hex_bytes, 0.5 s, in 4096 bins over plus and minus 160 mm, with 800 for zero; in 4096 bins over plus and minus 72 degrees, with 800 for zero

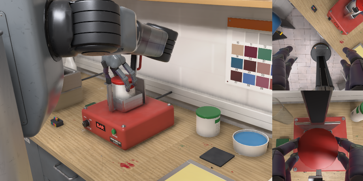R -97 531 1441, 25 94 23, 67 0 -74, 93, tips 23 -57 176, 22 56 176, -22 55 176, -22 -54 176. L -416 267 1173, 0 100 0, 100 0 -5, 151, tips 22 88 176, 22 -88 176, -22 -88 176, -22 88 176. Camera 759, -2 37 93, 100 6 0

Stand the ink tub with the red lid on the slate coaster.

9489423A18008008007C08008008008008008008008008008008008007FE8027FC800800800000800800800800800800800800800800800800
